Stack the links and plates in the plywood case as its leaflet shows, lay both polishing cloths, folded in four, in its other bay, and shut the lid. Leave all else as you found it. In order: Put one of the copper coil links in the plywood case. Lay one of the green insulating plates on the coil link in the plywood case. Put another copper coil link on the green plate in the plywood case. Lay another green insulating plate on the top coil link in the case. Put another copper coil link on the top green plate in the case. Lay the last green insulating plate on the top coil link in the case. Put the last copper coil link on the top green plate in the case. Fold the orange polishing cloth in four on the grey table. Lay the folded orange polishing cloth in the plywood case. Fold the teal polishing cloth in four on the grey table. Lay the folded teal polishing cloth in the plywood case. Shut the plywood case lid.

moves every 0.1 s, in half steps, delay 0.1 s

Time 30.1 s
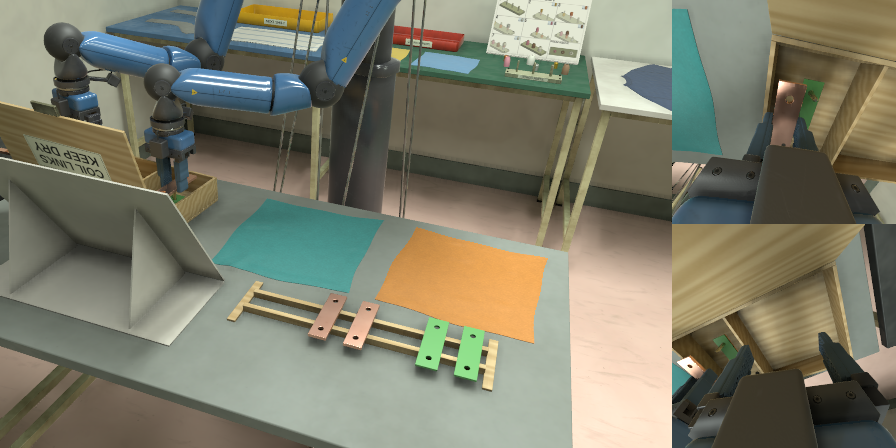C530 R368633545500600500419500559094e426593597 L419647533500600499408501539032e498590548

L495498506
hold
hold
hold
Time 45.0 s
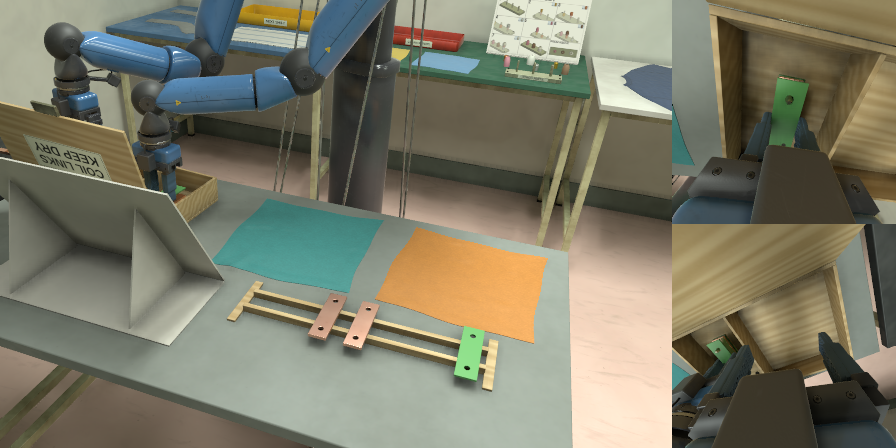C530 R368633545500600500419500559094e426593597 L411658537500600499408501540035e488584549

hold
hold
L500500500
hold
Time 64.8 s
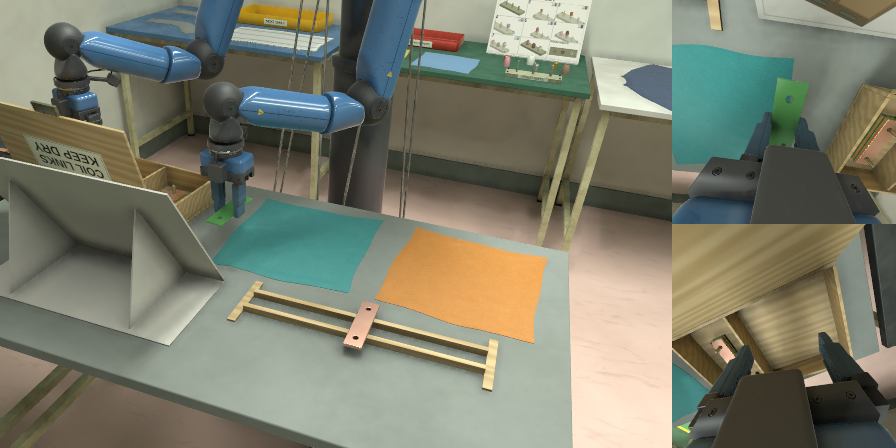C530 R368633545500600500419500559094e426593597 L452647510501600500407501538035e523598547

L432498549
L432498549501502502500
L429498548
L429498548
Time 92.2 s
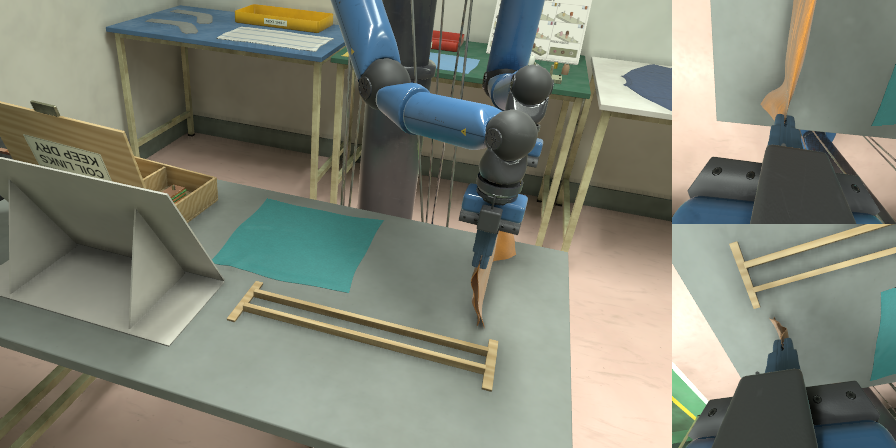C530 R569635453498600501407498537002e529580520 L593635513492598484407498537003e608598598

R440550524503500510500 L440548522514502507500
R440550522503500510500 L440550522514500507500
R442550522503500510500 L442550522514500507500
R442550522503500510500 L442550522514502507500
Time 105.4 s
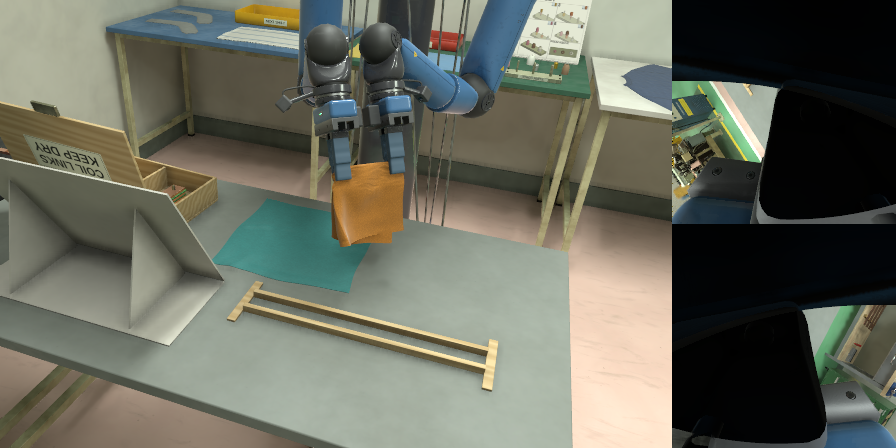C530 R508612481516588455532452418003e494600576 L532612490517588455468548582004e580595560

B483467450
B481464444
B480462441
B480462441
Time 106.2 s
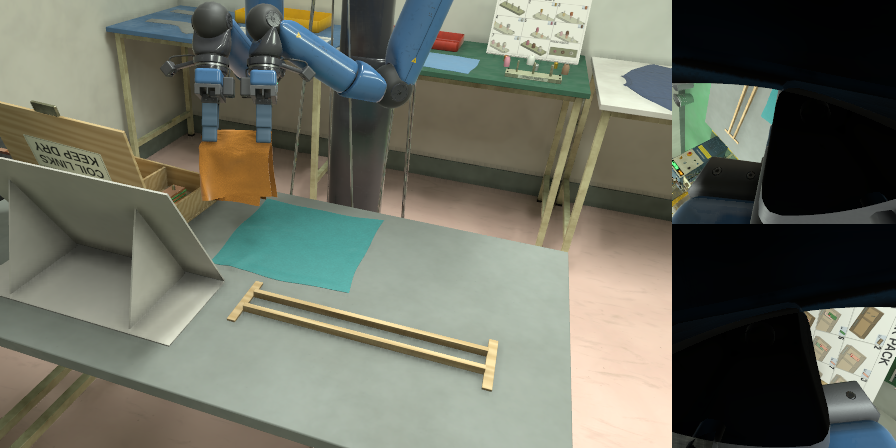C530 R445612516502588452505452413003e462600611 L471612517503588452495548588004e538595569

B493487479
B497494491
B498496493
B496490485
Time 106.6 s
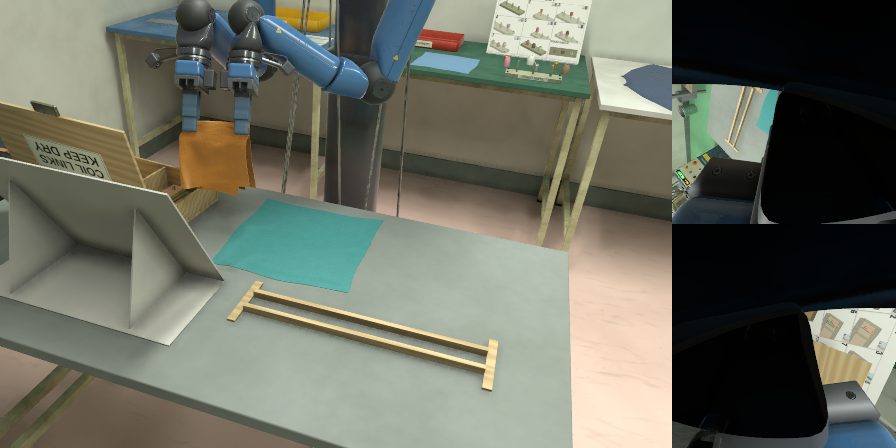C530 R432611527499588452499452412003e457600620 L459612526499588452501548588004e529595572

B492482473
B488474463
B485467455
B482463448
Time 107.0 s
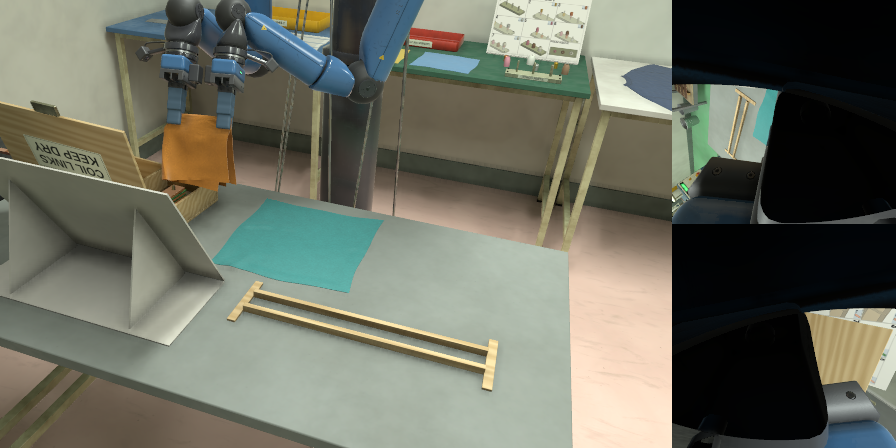C530 R419612540494588453491452412003e452600629 L445612537494588453509548588004e520595576

R498498505499500498500 B481462444
B481462443
B481463445
B482466449
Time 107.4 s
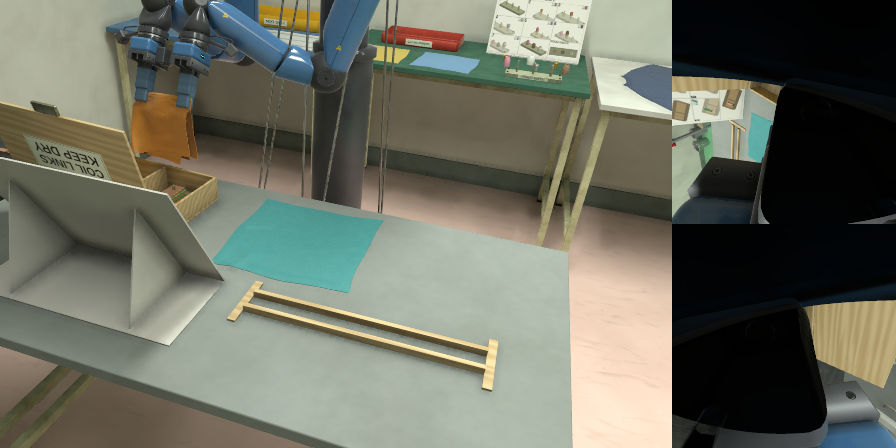C530 R393612573487588454476452416003e442600653 L418612565487588454524548584004e500595590

B485470454
B488475462
B492482472
R503500494 B495489484
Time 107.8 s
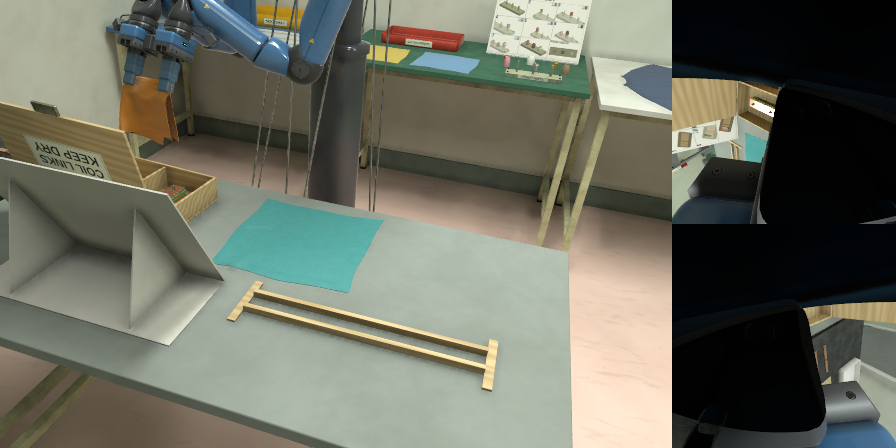C530 R379612600481588456465452420003e438600674 L403612589481588456535548580004e486595603

hold
hold
hold
hold
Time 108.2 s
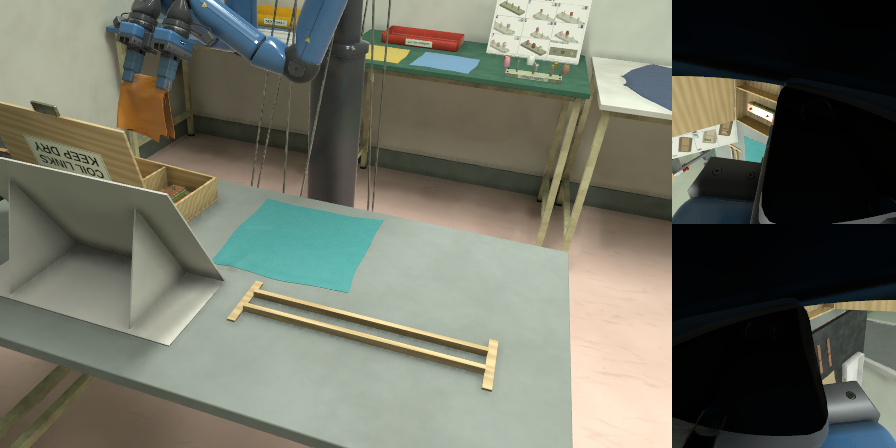C530 R378612602480588457464452420003e437600679 L402612591480588456536548580004e484595606

hold
hold
hold
hold
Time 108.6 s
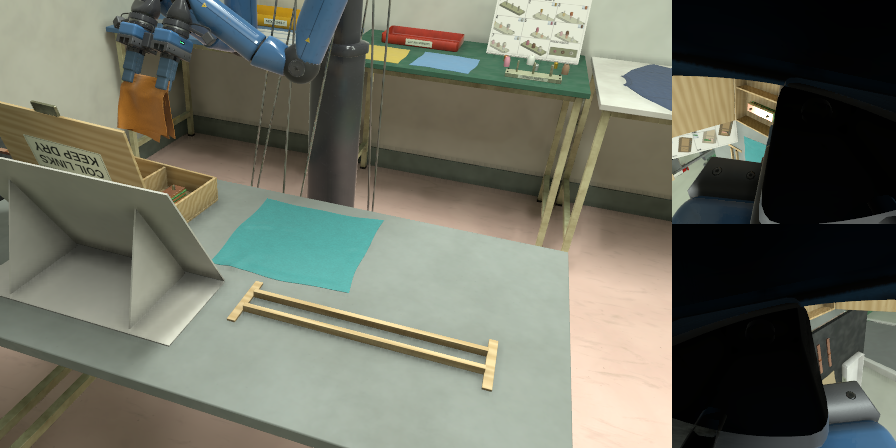C530 R377612603480588456463452420003e437600678 L401612592480588456537548580004e484595606

hold
hold
hold
hold
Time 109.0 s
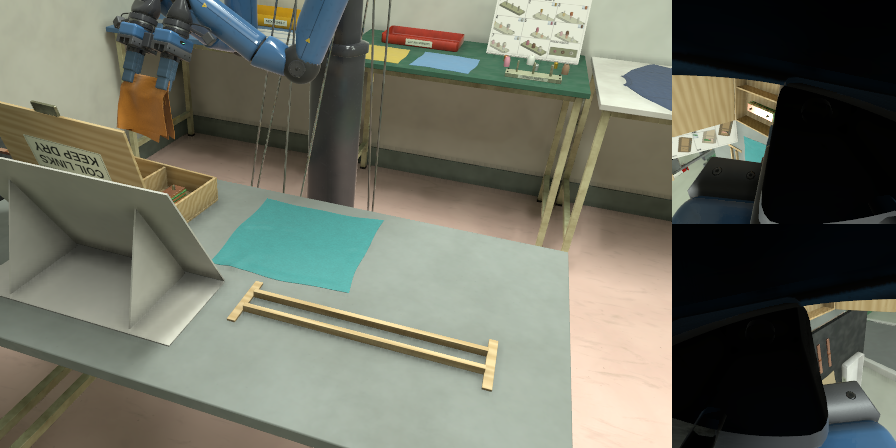C530 R377612602480588457464452420003e437600679 L401612591480588457536548580004e484595606

R492514486 L492514486
R484530466500498500500 L484530469500498500500
R477542450 L478542454
R473550443500498500500 L474550444500498500500
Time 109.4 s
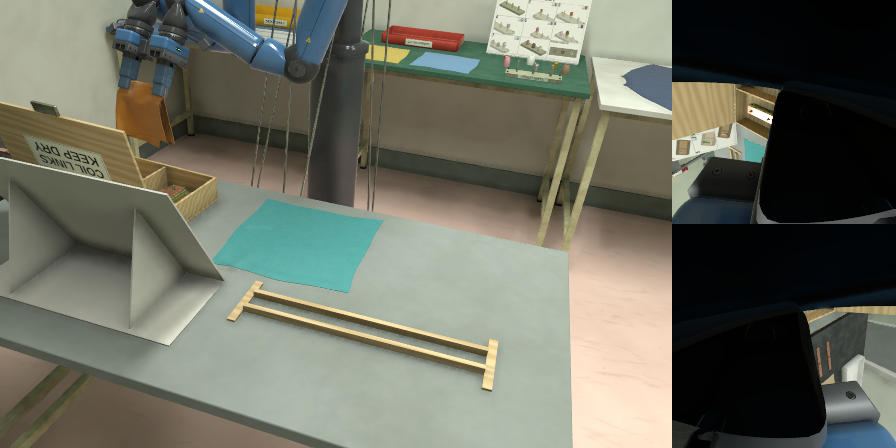C530 R375616598480588456464452420003e435600677 L399616587480588456536548580004e484595605

R471554441500496500500 L473554443500496500500
R471552441 L474552444
R474552442497498500500 L474552444499498501500
R474554442 L474552442
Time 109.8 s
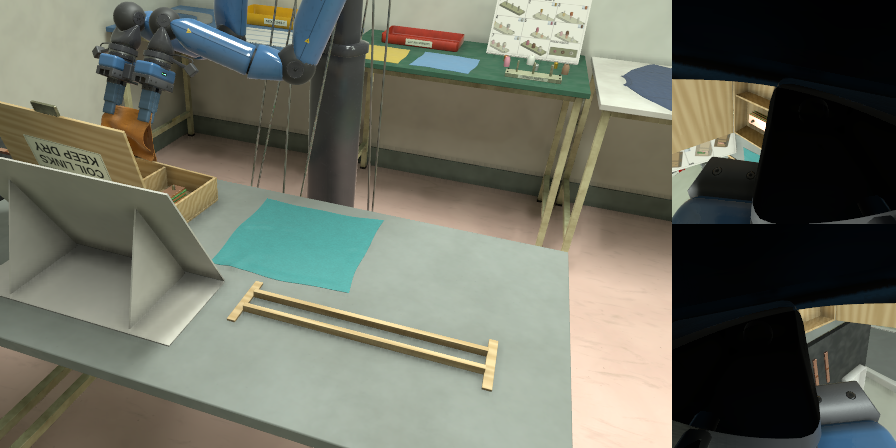C530 R368628584481588456466452419003e429600670 L393628574482588456534548581004e482595601

R476554440496500501500 L476554440499500501500
R476554440 L476556440496500501500
R476554440497502503500 L474554442
R476556440497500503500 L476554440497502503500
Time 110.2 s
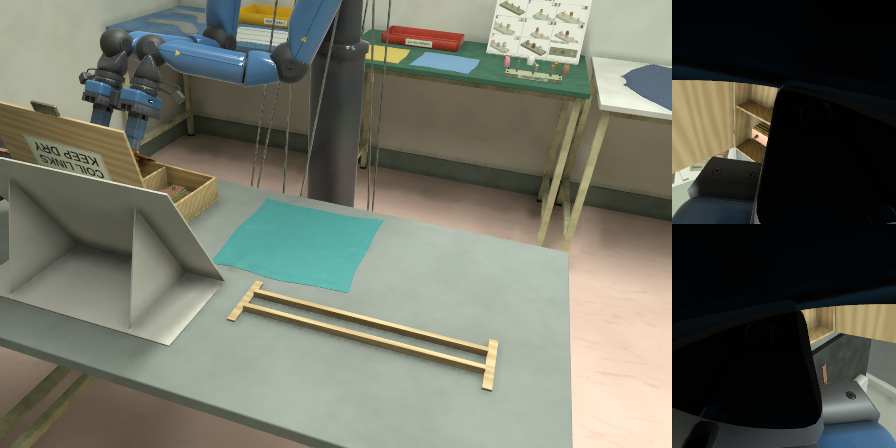C530 R363639573481587454466451420003e423599662 L388639563482587454533549580004e478593598

R477556442496500501500 L476554440497502503500
R478554443 L477554442496500501500
R480548447 L478548449
R481544454499500501500 L482544456
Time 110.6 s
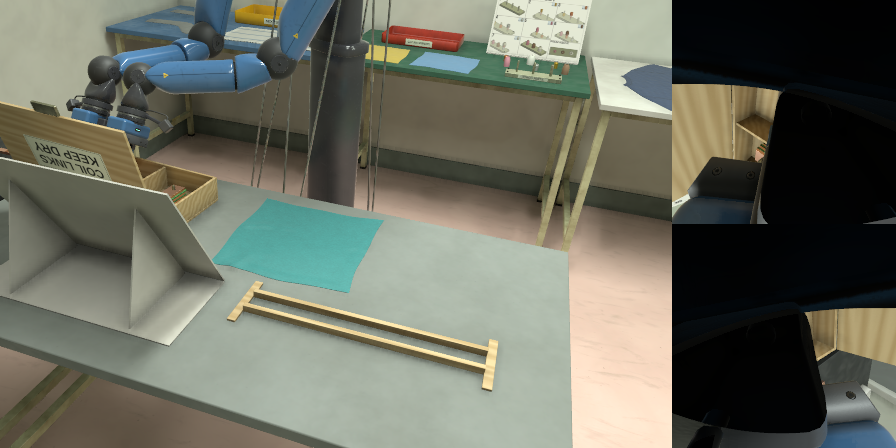C530 R357653558480586453467449421003e417595652 L382653548481586452533552579004e471590593

R486538466 L485536464
R491528476 L489528477
R495514489 L496514490
L500502497
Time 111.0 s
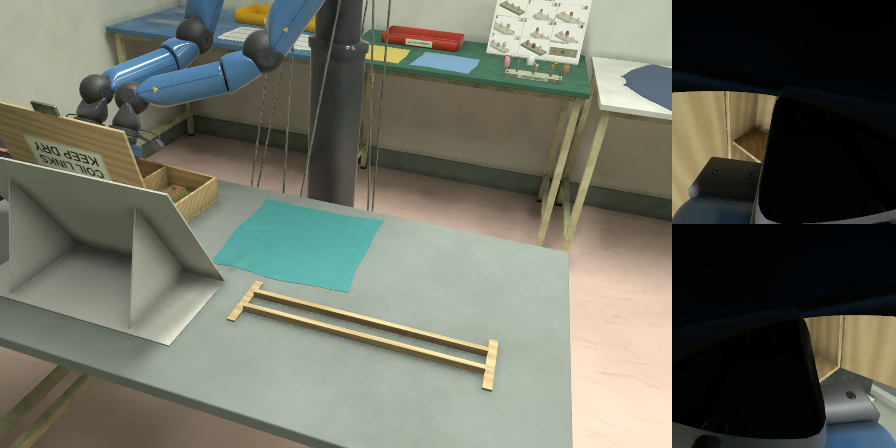C530 R354661551480586452467448421003e411591643 L379661541481586452533552579004e464585589

hold
hold
hold
hold
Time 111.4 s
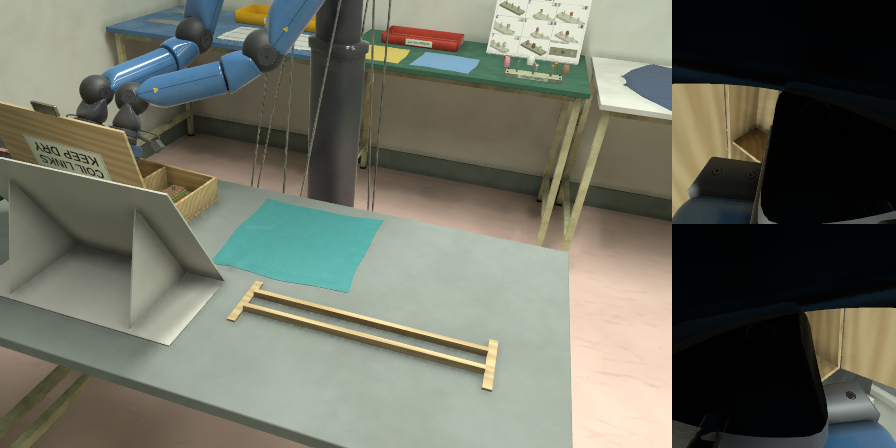C530 R354661551480586452467448421003e411591643 L379661541480585452533552579004e463584588

R499502501
hold
hold
hold
hold
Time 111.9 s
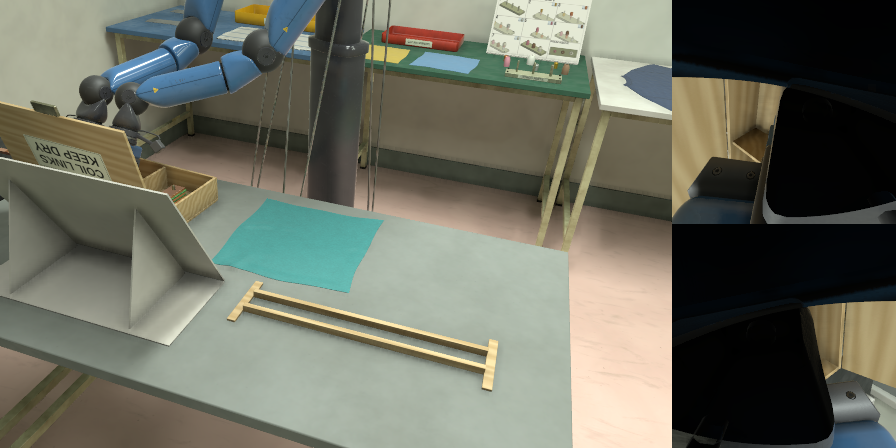C530 R354661551480586452467448421003e411591643 L379661541480586452533552579004e463585588

R500500500500500500516 L500500500499500501516
hold
hold
hold
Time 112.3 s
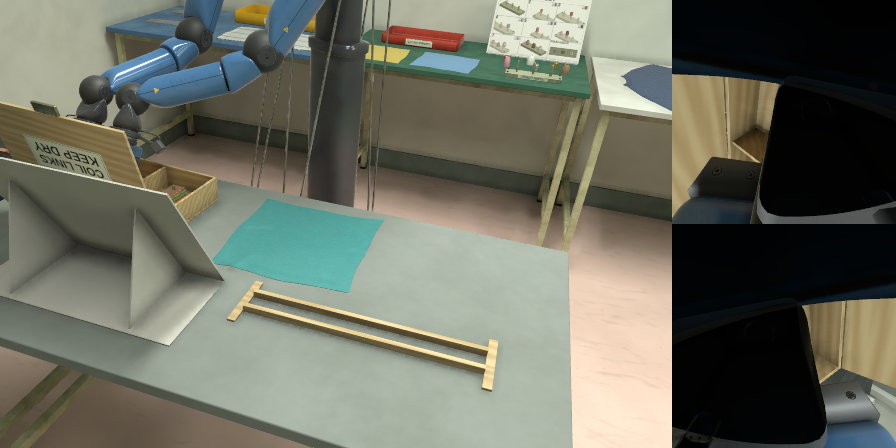C530 R354661551480586452467448421012e411591643 L379661541480585452533553579005e464585589

hold
hold
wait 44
R497500491 L497498491
R491496476 L491496476
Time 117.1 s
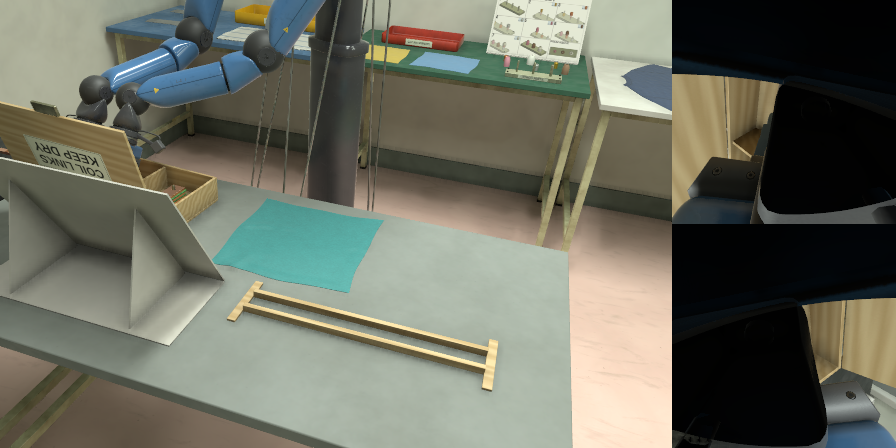C530 R354661551480586452467448421019e411591643 L379661541480585451533553579020e464585589

R484490463497500500500 L484492463
R482488459 L481490460
R486470469 L486472471
R497442491 L496442493
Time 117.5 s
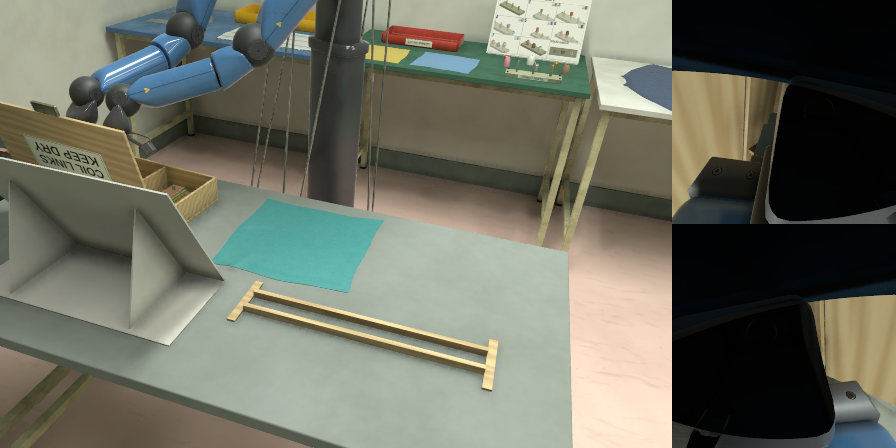C530 R351659543480585451467447422019e407587636 L375659533480585452533552579020e459581585

R508424517503500500500 L514426517503500500500
R515422538507500499500 L529422539507500499500
R519438540509516492526 L551444550511494497526
R524466527506544483500 L575478555516480499500
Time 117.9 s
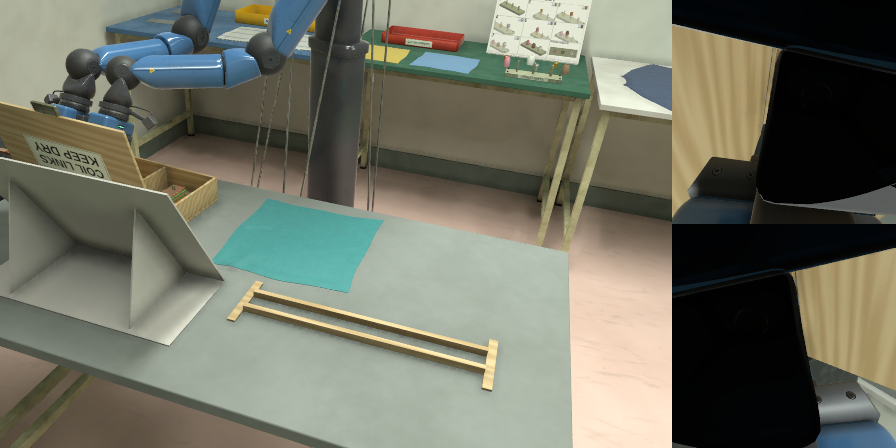C530 R353643548480587455465450421019e409589640 L379643538480587455532549581020e465586587

R531488512503562480500 L592504555517468500500
R537500503505570479500 L599514557518464502500
R541504502505572479500 L602514560518462502500
R548506504503574480500 L599512563518462502500
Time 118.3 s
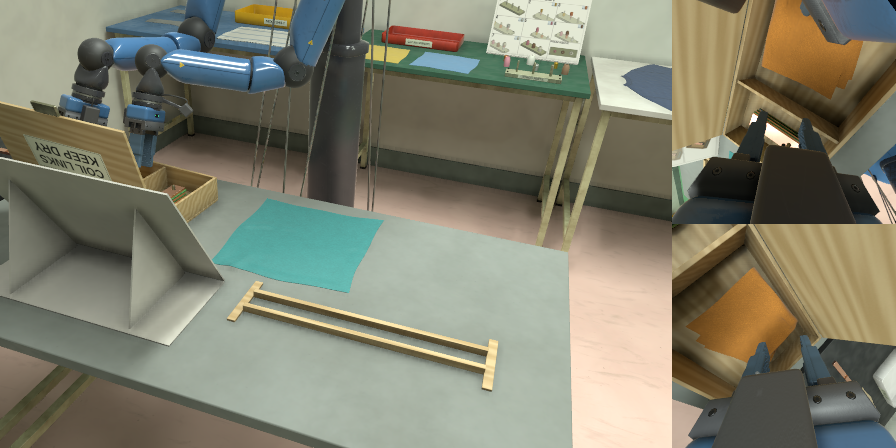C530 R359641551476591466430459441045e413590640 L397643549488592462515539591046e481594592

R552508505503574480500 L594510565518462502500
R557512504503572477500 L589508567518462502500
R561514503503572477500 L584506567518462502500
R562512501502574479500 L581506567520462500500
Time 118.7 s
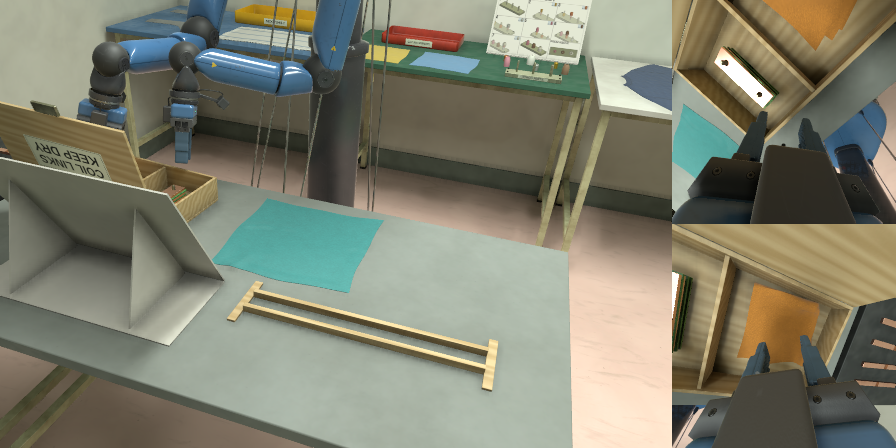C530 R372643551477596484403476494045e416589635 L420645564496597474485525596046e497599597

R565512501503574477500 L581506567521462502500
R569510500503572477500 L578504566520464503500
R571508501503572480500 L575502566518464502500
R571506501503570480500 L571504565517464500500
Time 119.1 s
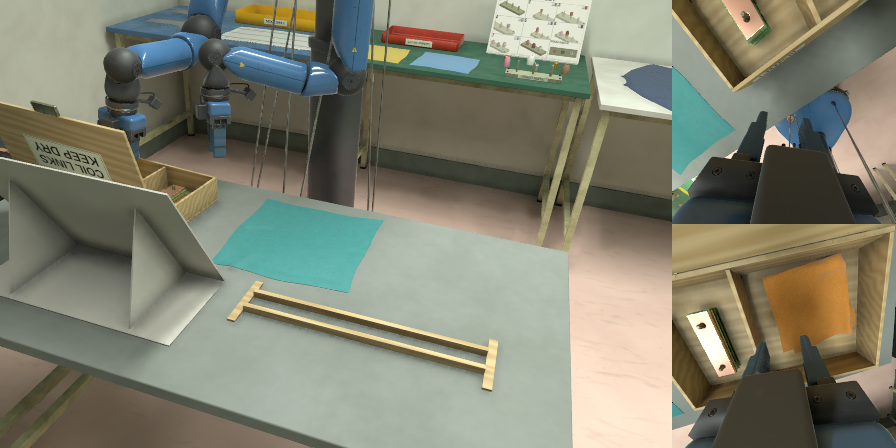C530 R387646551488599496412491548045e418587630 L437646578499599488458510590046e513600601

R559504498502560482500 L557504553516470502500
R542502498500544486500 L542502538513478502500
R525502500500526492500 L524502522508486500500
R510500502501510496500 L508502509
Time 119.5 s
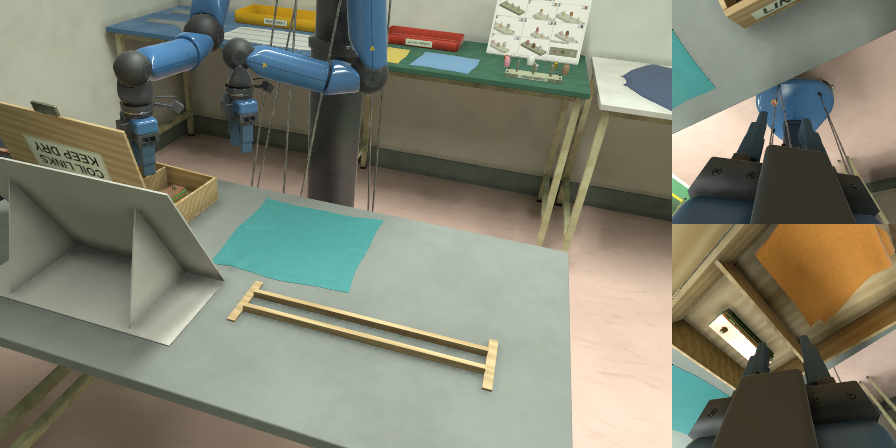C530 R399646551499600500438499578045e420586628 L449646589500600499440501580046e526599604

hold
hold
hold
R500500500 B501500503
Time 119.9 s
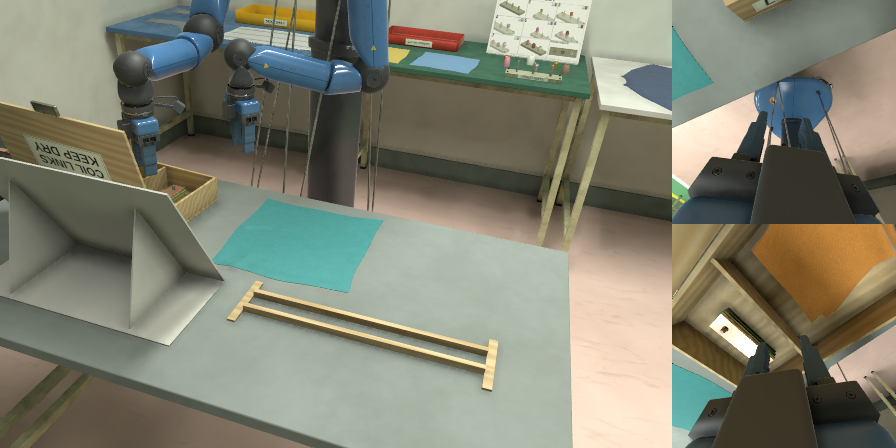C530 R399646551500600501439499580045e421586628 L449647589500600499439500580046e527599604

B504502512
B508505525
B512509537
L502500496 B515511548
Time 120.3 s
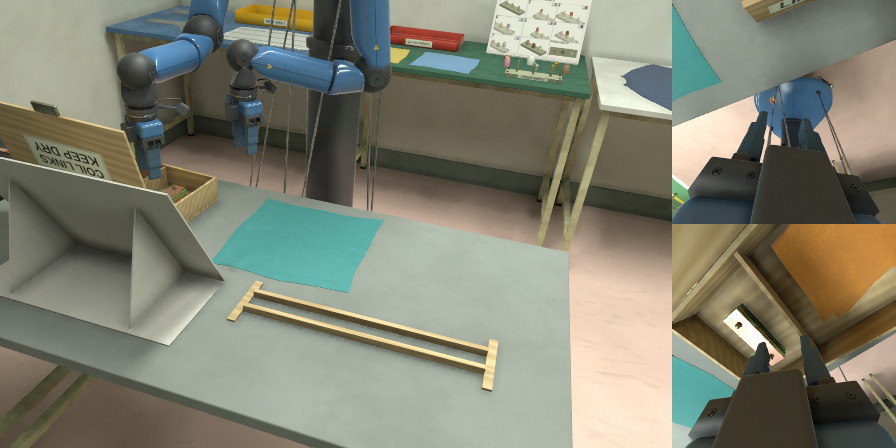C530 R404646544500600500435500576045e421586623 L452646585500600499435501576046e528599604

L502500496 B518513557
B520515565
B522517570
B522517573
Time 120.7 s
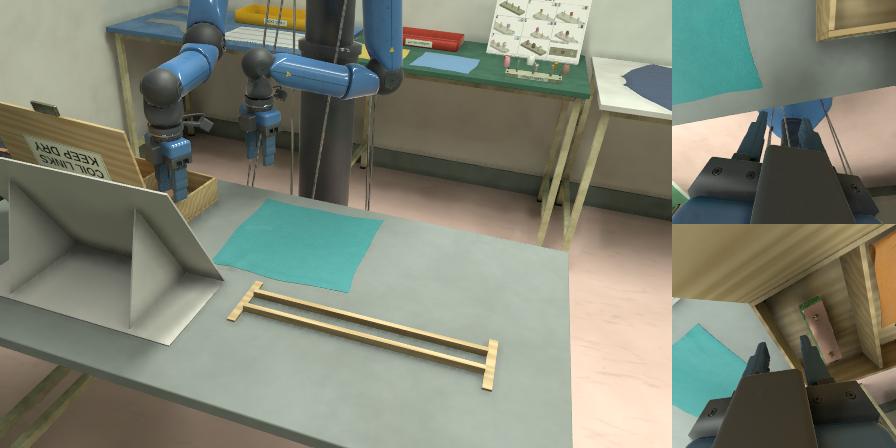C530 R421647523500600501424500565045e426586603 L462646571500600499424500565046e536599602

B522517573
B521516571
B520515567
B519514561
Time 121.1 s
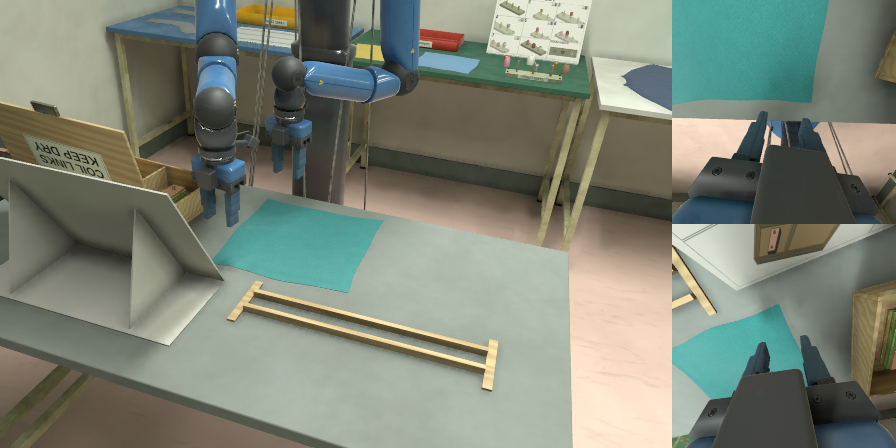C530 R455647497500600501410499544045e438586578 L483647554500600500410500544046e545599602

B516512552
B513509542
B509506531
B506504519
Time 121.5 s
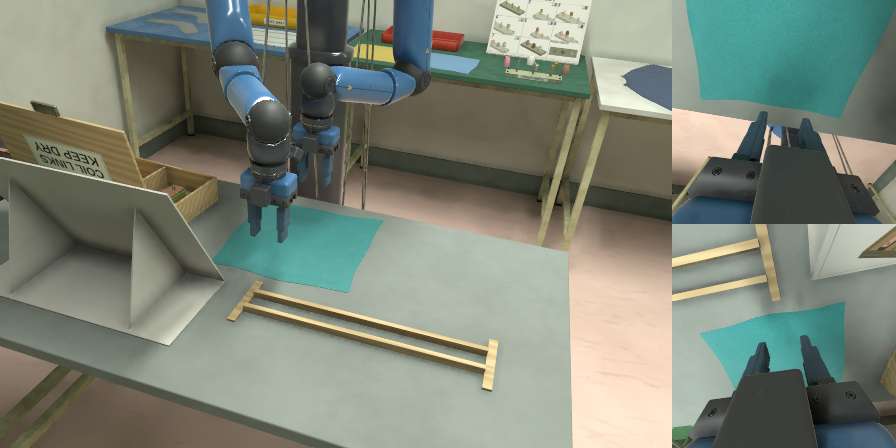C530 R479647486499600501405499530045e451586562 L498647546500600500405500530046e552599603

hold
hold
R502518500 L502518500 B500500500
R505538495 L506538497
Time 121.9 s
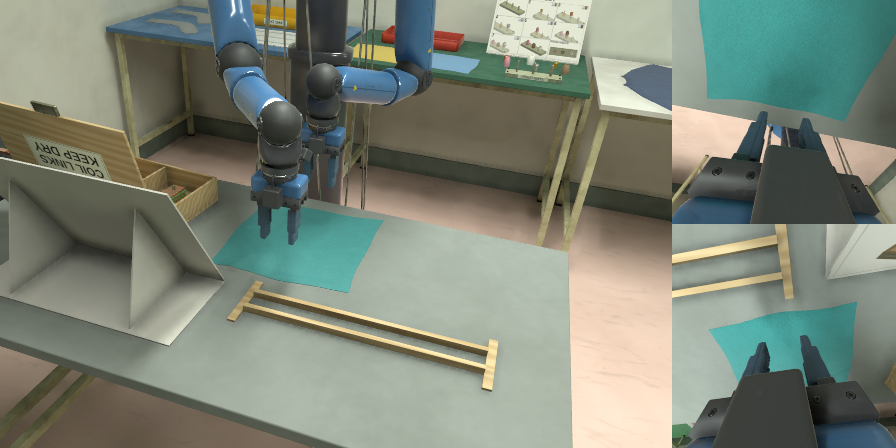C530 R482647485499600501404499528045e453586559 L499647545500600500404500528046e553599604

R509554491 L509554493
R511562489 L511564493
R509556493498500498500 L509558495
R504544498 L504544498
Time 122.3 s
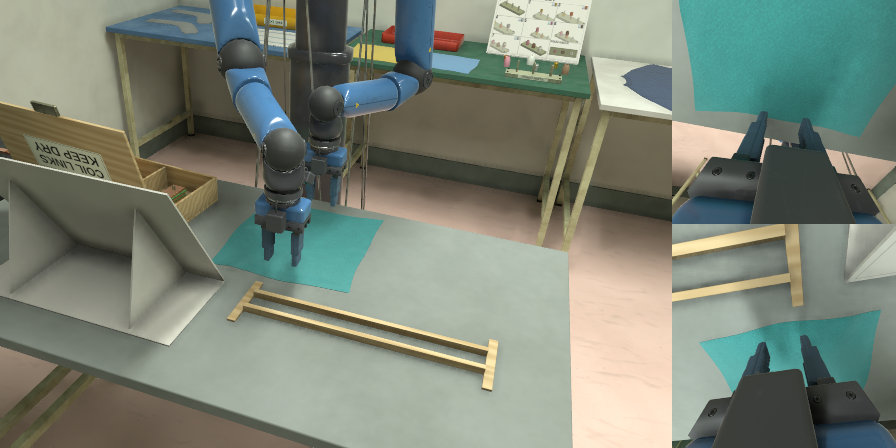C530 R484660483499600501404499528045e455583556 L502660544500600500404500528046e553599605

R500532500 L500530500
R500522500 L500522502500500500500
R500510500
L500502500
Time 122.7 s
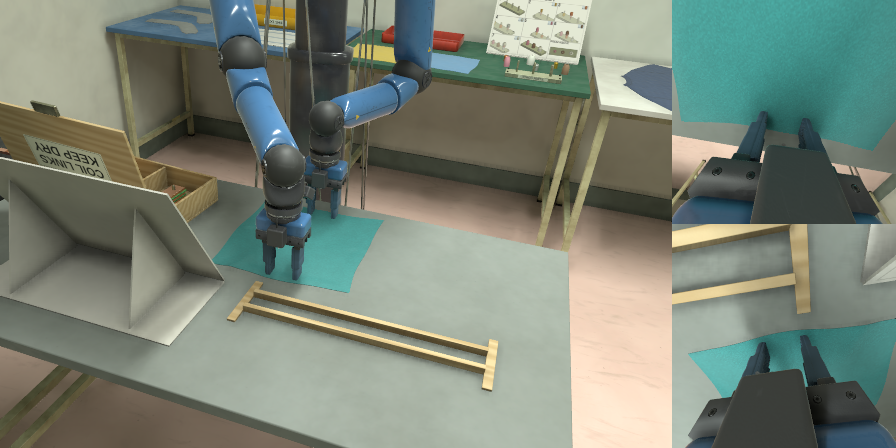C530 R484666482500600500404500528045e456581553 L502666544500600500404500528046e553599604

R500504502502500500490 L500502500500500500490
R500504502502500500490 L500502500500500500490
R498504502500500500490 L500502500500500500490
hold
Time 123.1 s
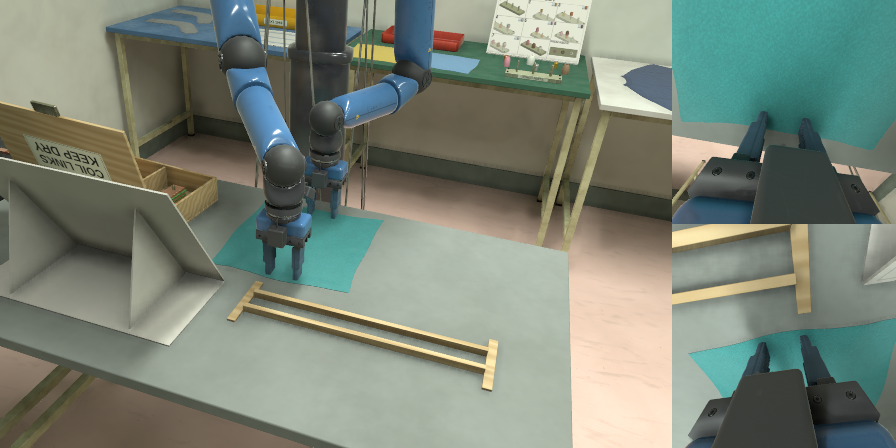C530 R484666482500600500404500528045e456581553 L502666544500600500404500528046e553599605

R500504502502500500490 L500502500500500500490
R500504500502500500490 L500502500500500500490
R500504500500500500490 L500502500502500500490
R498504502500500500490 L500502500502500500490
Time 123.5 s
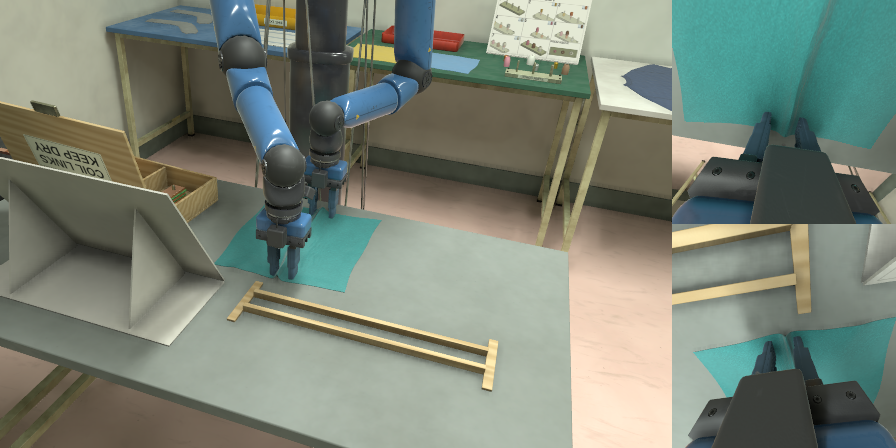C530 R484666482500600500404500528026e457581553 L502666544500600500404500528037e553599605

R498504502500500500490 L500502500500500500490
R498504502502500500491 L500502502500500500490
R498504502502500500492 L500502502500500500490
L500502500500500500492
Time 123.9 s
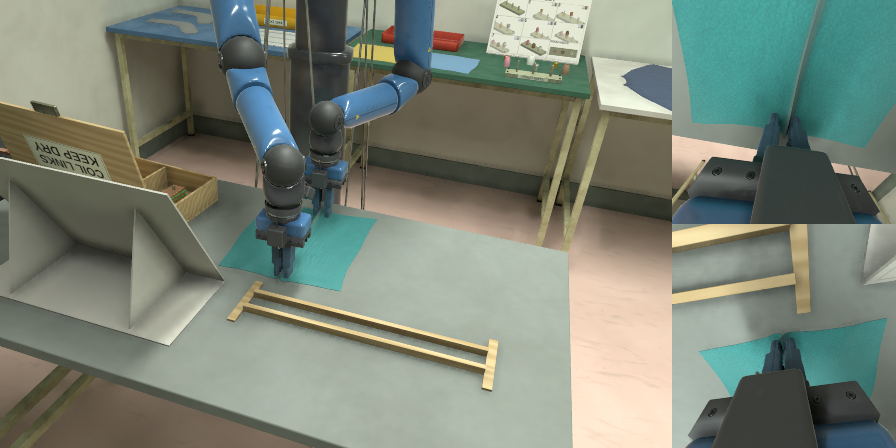C530 R484666482500600500404500528007e456581553 L502666544500600500404500528015e553599604

R500504500500500500495 L502502500500500500493
hold
L500502500500500500495
hold
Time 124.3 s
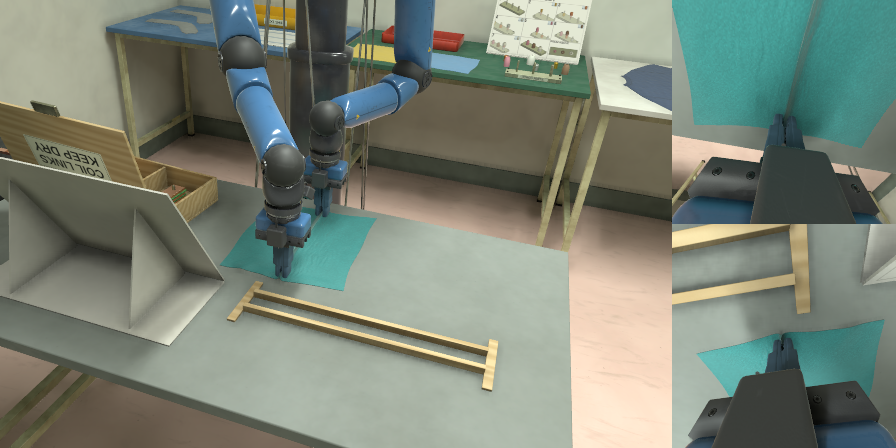C530 R484666482500600499404501528002e456581553 L502666544500600500404500528003e553599605

hold
hold
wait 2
R508482499 L510480497498500500500
R518456496 L520456495494500501500
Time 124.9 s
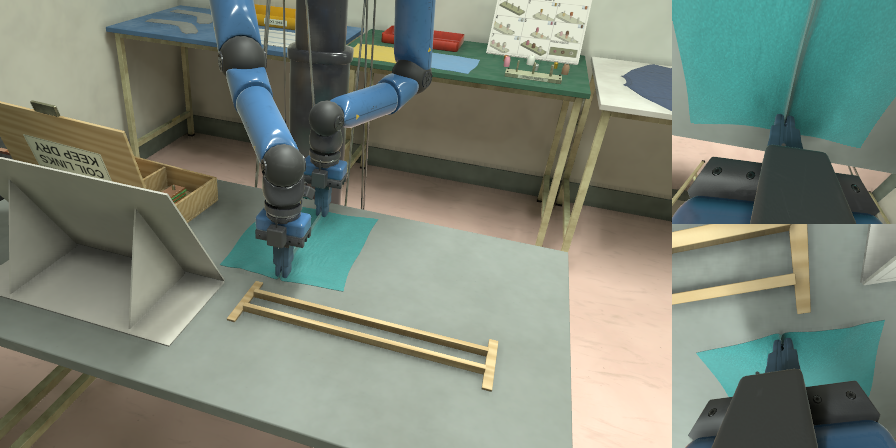C530 R484666482500600500404501528002e456581553 L502666544500600499404500528003e553599605

R525434493 L526436495490500503500
R529422494 L527424492488500504500
R529418494 L529418492488500502500
R529418492502500502500 L531418492488500502500
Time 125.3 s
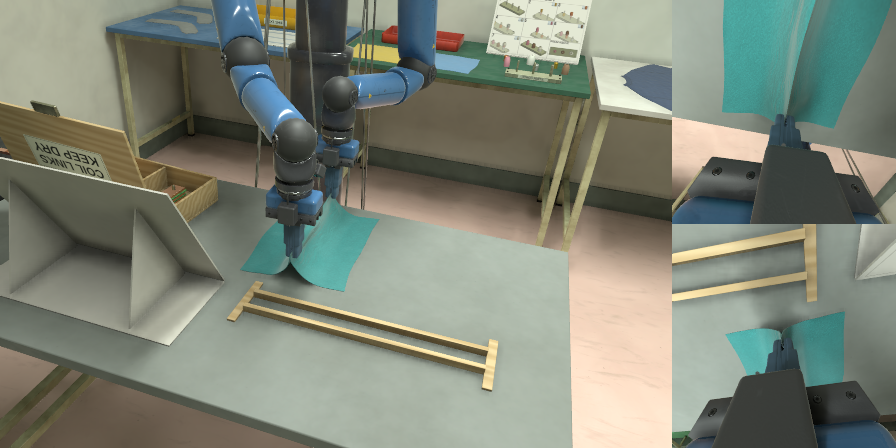C530 R490650481500600499404501528002e458581554 L508650542497600492404500528003e556597610

R529420490 L529418492488500504500
R525426493 L525426493490500503500
R500460500 L500460498492500501500
R471498508500500502500 L473498508496500502500
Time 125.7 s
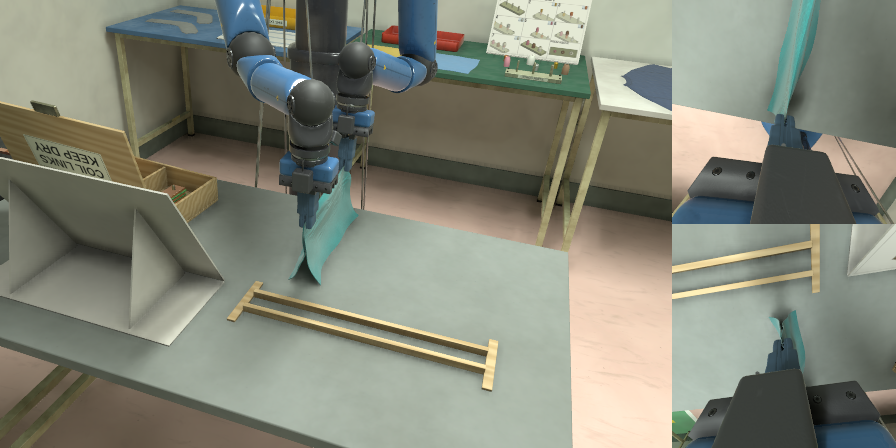C530 R495635479500600500404500528002e461578551 L513635540495599484404499528003e557596615

R449528513501500506500 L451526514503500506500
R440544516503500508500 L440542516509500507500
R438550516503500510500 L438550516513502506500
R440550516502500512500 L440550516513502508500
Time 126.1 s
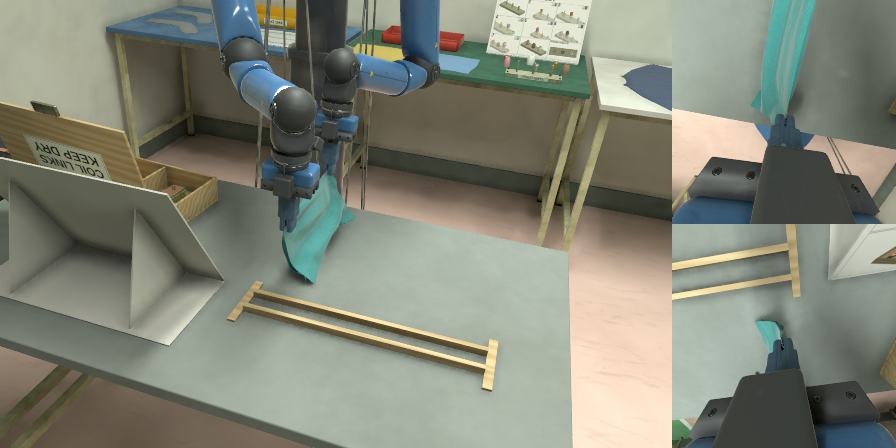C530 R484640482496600502404495528002e457582555 L502640543492599487404496528003e559597611

R440550516502500512500 L440550516513500508500
R440550518504500512500 L440548518513500508500
R440548518503500510500 L440546518513502510500
R440548518503500510500 L440548516513502508500
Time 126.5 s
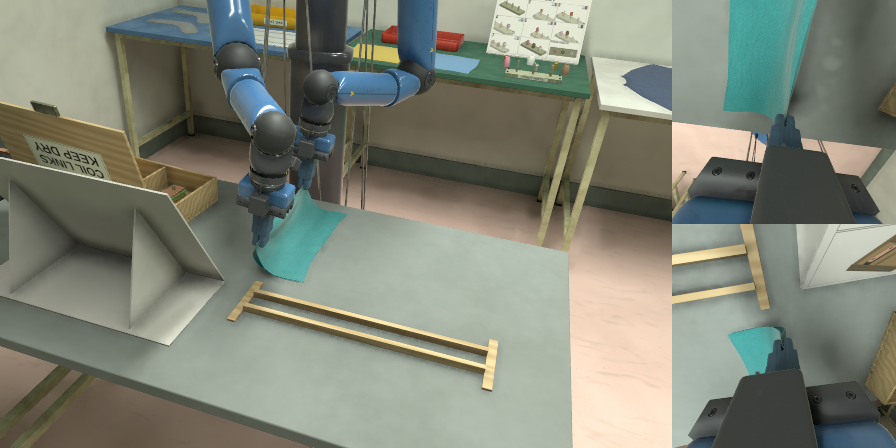C530 R473650486488599504405488527002e453586558 L490650547487599496404489527003e555598604

R442548516501500510500 L442546516511500509500
R447546515501500510500 L445544515511500507500
R457538512 L457538512507502505500
R471528508500500500528 L471528508502500502528
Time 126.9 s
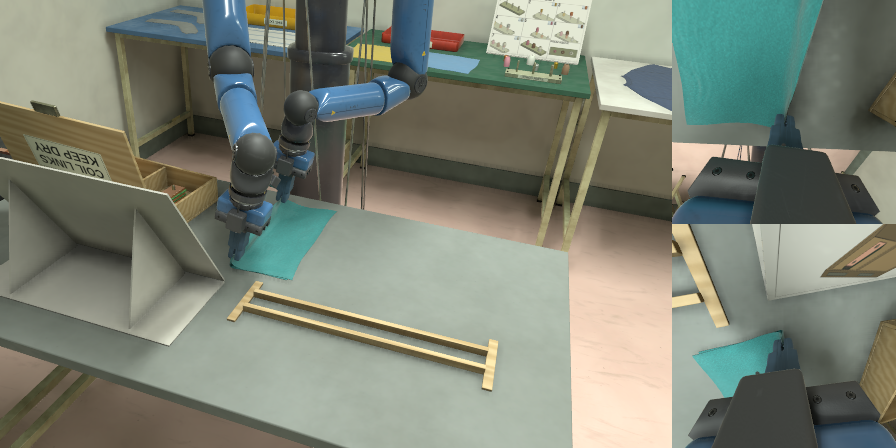C530 R459662490481598506406480527002e449588561 L476662551482598506406481527003e550600598

R483516506500500500500 L485514506500500502500
hold
L500502500
L500502498500500500500
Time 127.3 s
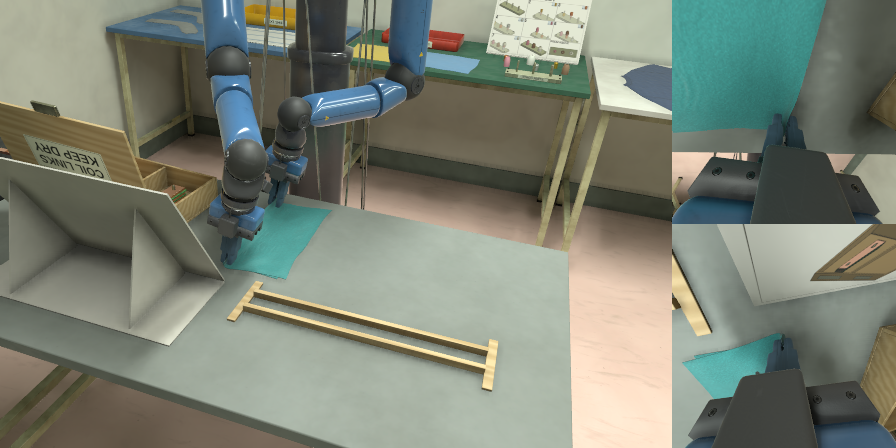C530 R456665491481598506406480527006e447589562 L473665552481598506406480527016e548600596

hold
L502504500
hold
R500502502 L502502500
R493486505 L494484501
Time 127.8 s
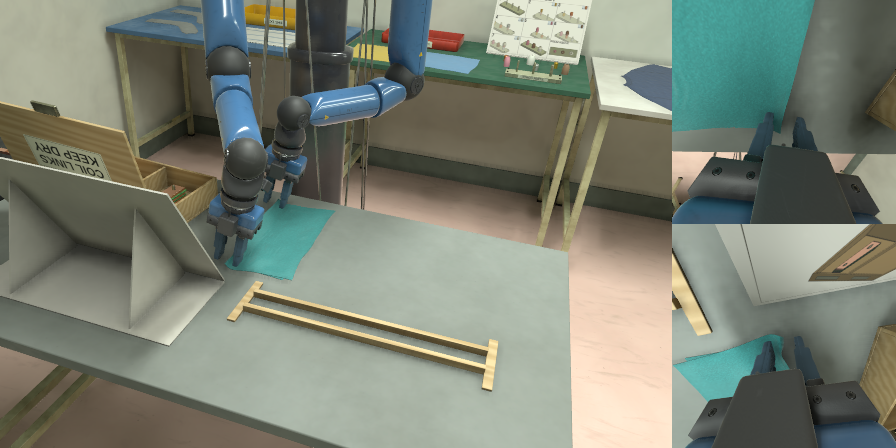C530 R455664491481598505406480527030e447589563 L473664552481598506406480527030e548600596

R485468510502494500540 L490466497500504500540
R491466521502472498540 L505464475496526499540
R503476538503448494540 L528472454494552497540
R512482545505432491540 L545480442491568495540
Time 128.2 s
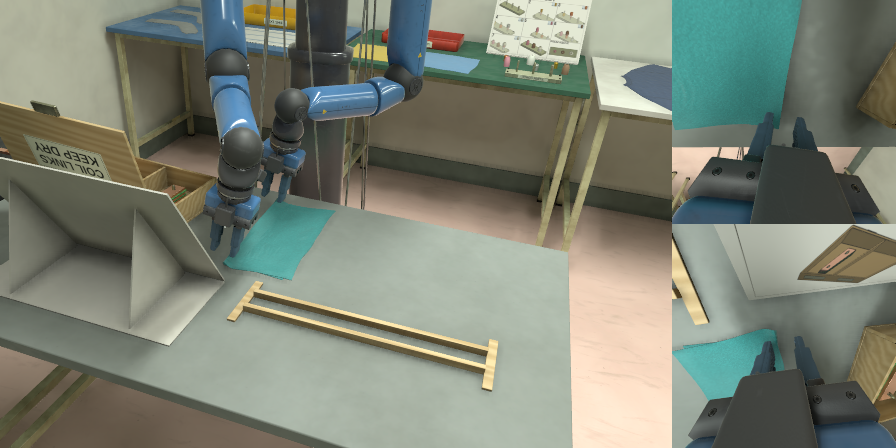C530 R454659493481598504404481518034e445592568 L473659549482598506408481535031e546600595

R516486544507426491500 L554484433491574493534
R520488544507424491500 L557486430491576493500
R522488544505424491500 L553486429489578493500
R524488543505424491500 L548488431489578493500
